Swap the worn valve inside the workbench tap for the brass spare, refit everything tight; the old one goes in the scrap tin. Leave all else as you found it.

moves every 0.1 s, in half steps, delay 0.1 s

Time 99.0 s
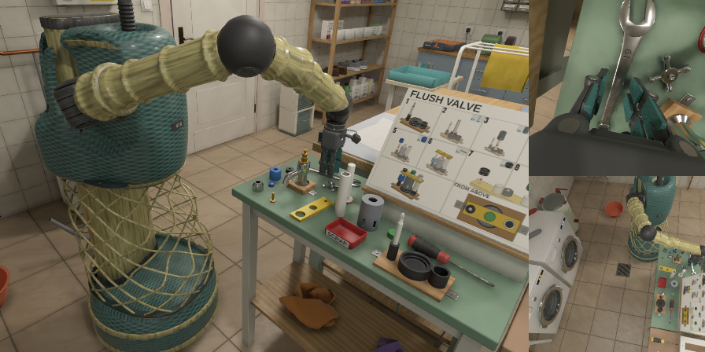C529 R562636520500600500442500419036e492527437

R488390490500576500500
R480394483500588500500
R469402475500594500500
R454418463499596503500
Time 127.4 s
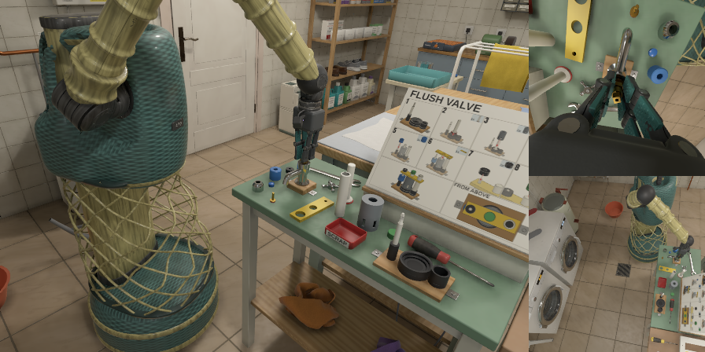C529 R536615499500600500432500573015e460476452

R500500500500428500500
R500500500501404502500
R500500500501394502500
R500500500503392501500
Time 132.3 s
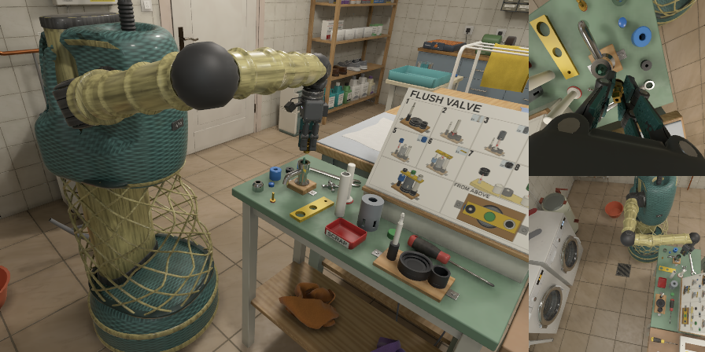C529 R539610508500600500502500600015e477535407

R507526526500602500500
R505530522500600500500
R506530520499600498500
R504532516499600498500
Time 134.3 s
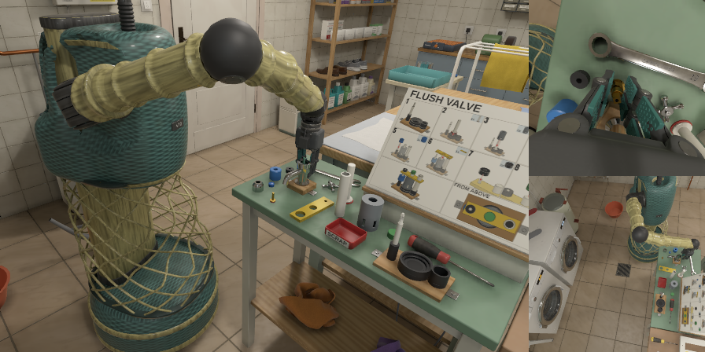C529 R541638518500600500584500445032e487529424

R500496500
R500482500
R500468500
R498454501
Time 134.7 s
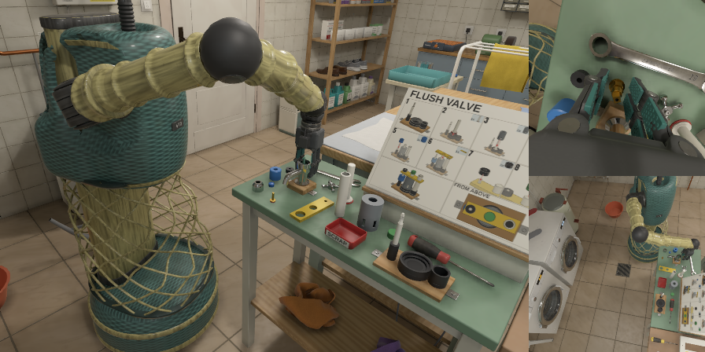C529 R541636518500600500584500446036e486528424

R498444501502504499500
R500426496502528490500
R500410487504554482500
R497412472509570477500
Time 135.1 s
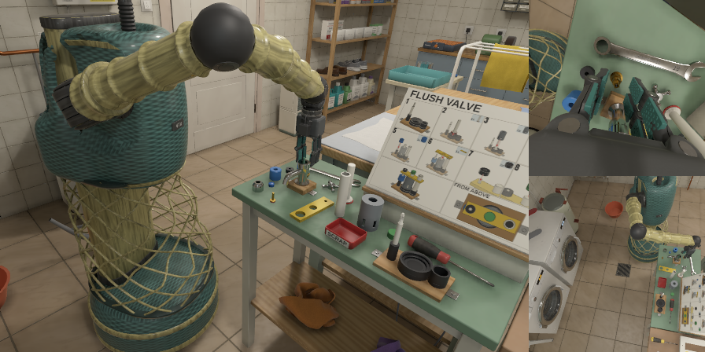C529 R541626518502600501582499442036e481520423

R496430457512574476500
R493454438514572475500
R491472430516566478500
R492494441514550484500
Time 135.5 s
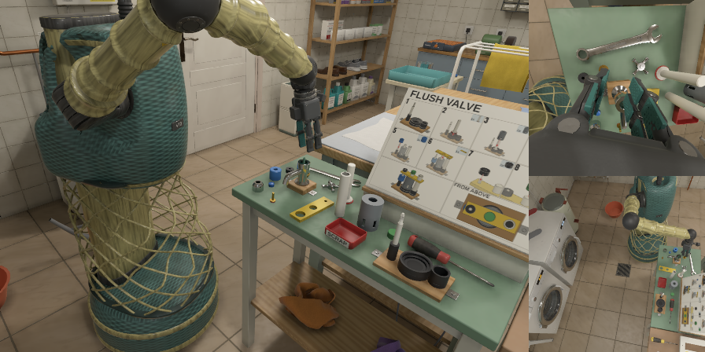C529 R541609509523597502536494407036e466504417

R497516459510532488500
R499536480506516495500
R499540494502506499500
R499526498
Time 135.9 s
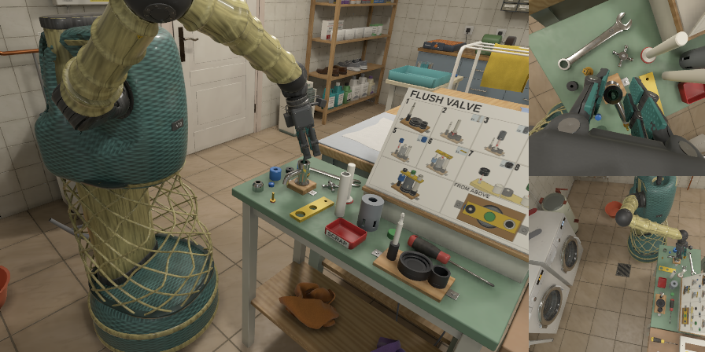C529 R539610499532595503510500400036e459502411

hold
hold
R501498502
R501500502500500500464
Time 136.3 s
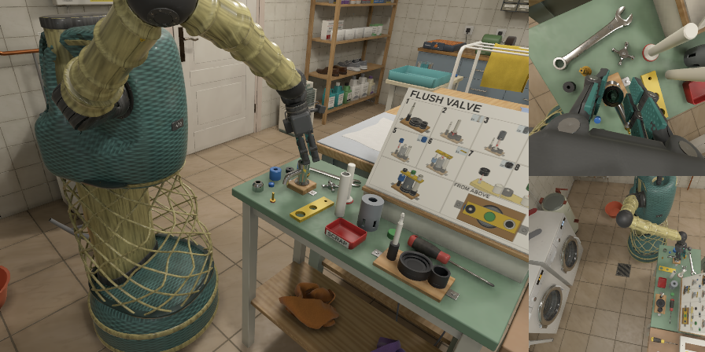C529 R539615499532595503508500400036e460503411

hold
hold
hold
hold
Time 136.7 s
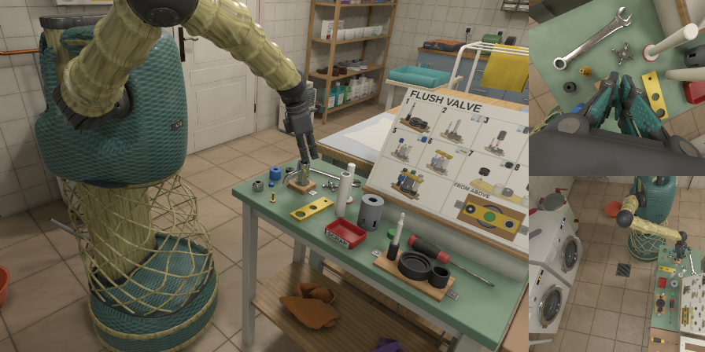C529 R539615499532595503508500400006e460503411

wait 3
R501476502
R501454497
R499454476500502500500
R499468451500504500500
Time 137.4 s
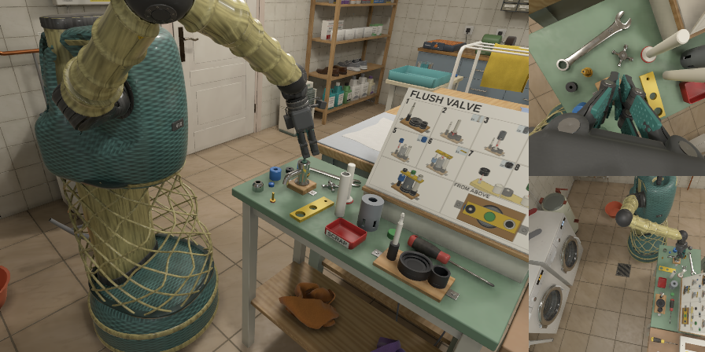C529 R539610499532595503508500400006e458501411

R500484417500508500500e452510446
R502496391498514501500e446520436
R508502376498518501500e444522439
R519506375500518500500e451522449
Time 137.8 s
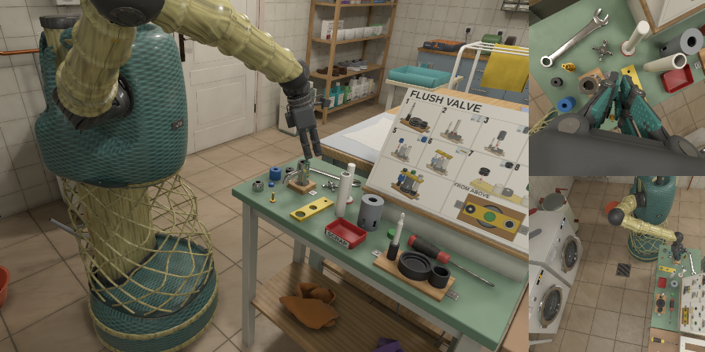C529 R540606482532595501502500400006e448502400

R536506380500520500500e466522461
R554506386498520501500e486524473
R567512395498520501500
R575518402497520499500
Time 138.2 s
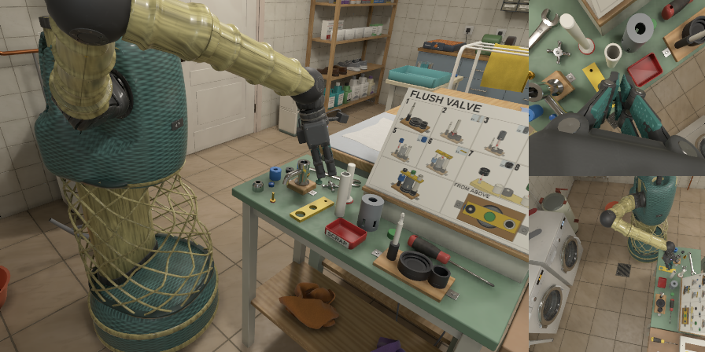C529 R547607456531595497488501401006e440508390

R566536418496516497500
R552552439498512496500
R532556465499508498500
R517548489499504498500
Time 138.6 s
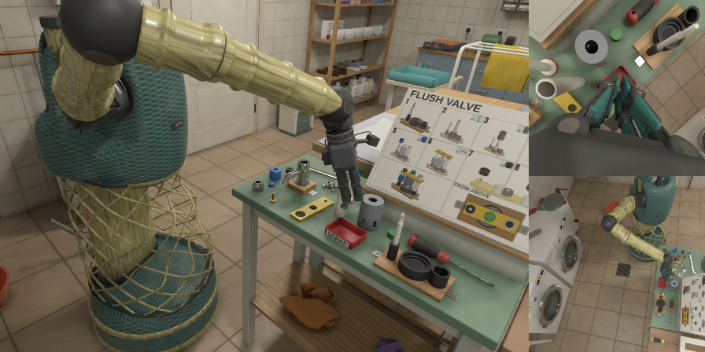C529 R561614438531595493476500403006e445515389

R505528502
hold
R499500503
R501500502
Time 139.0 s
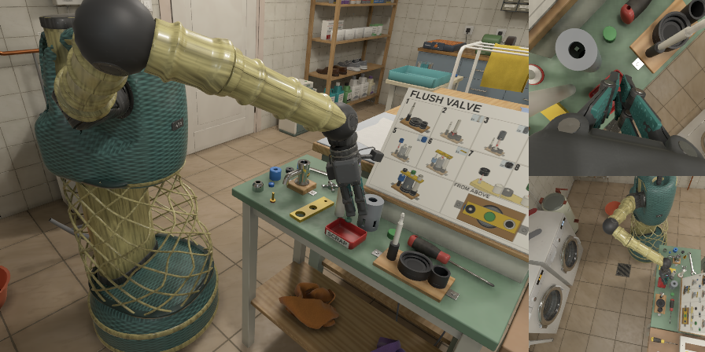C529 R563621436531595492474500403006e448518389

hold
hold
R500516500
R500534500500502500500
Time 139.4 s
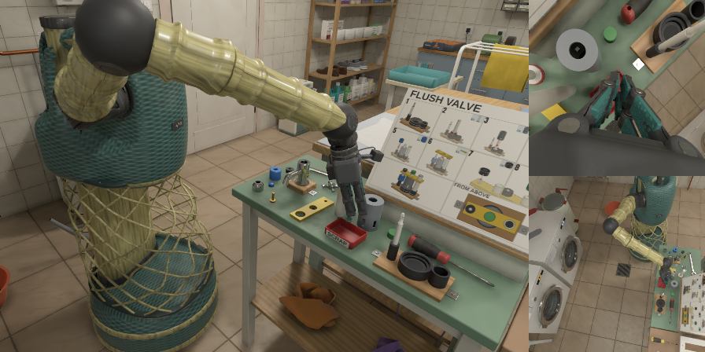C529 R563621436531595492474500403006e448518389

R500542500
R501536502
R499528503
R499524503
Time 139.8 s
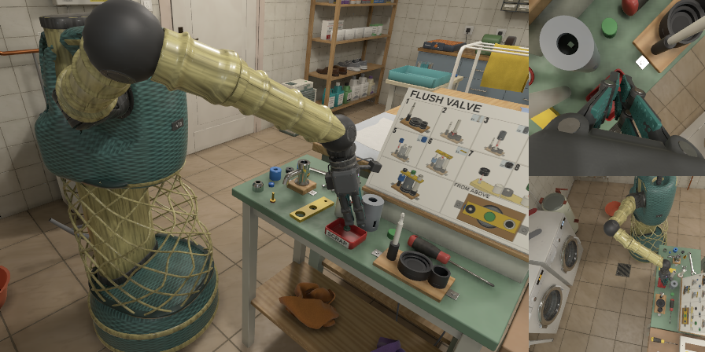C529 R563629436531595492473500404006e451521390

R500520500
R500514500
hold
hold
